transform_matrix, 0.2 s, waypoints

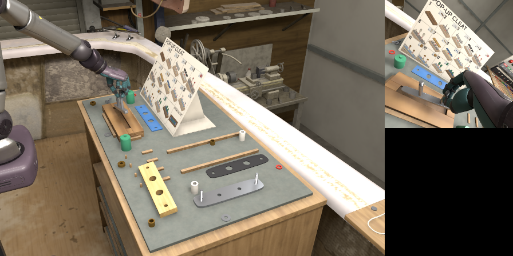R 499 212 157, 5 0 -100, 100 -6 5, 3, tips 16 37 124, 25 56 126, 6 53 125, -10 43 56, -22 42 51. Base. Camera 217 -1088 792, 36 78 -52, 91 -41 0
matrix: 0.062 0.997 0.054 0.499 0.998 -0.062 -0.005 0.212 -0.001 0.054 -0.999 0.157; gripper: 0.003; thumb: 0.016 0.037 0.124; index: 0.025 0.056 0.126; middle: 0.006 0.053 0.125; ring: -0.010 0.043 0.056; little: -0.022 0.042 0.051
base: 0.000 0.000 0.000

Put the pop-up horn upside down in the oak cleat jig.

matrix: 0.062 0.997 0.054 0.498 0.998 -0.062 -0.003 0.211 0.000 0.054 -0.999 0.146; gripper: 0.000; thumb: 0.019 0.049 0.120; index: 0.022 0.045 0.121; middle: 0.007 0.051 0.125; little: -0.021 0.042 0.051
